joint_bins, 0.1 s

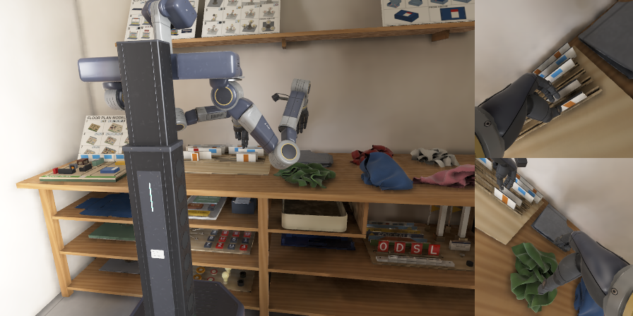R joints 94 47 -43 111 61 -103 -15, 351 -463 222, 0 0 -100, 100 0 0, 96, tips 15 -12 123, 21 106 124, 4 106 125, -13 107 122, -28 104 102. L joints -28 68 -55 41 18 -75 62, 578 -191 114, -1 0 -100, -100 3 1, 14, tips 15 -32 124, 24 -61 125, 6 -61 125, -10 -41 66, -22 -39 60. Torso joints 557. Base. Camera -1003 -441 477, 95 17 -26, 17 -98 -3

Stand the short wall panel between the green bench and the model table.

128 128 128 128 128 128 128 255 128 128 128 128 128 128 128 128 128 128 128 128 128 128 128 127 128 128 127 128 129 128 37 128 128 128 128 128 128 128 128 128 128 128 128 128 128 128 128 128 128 128
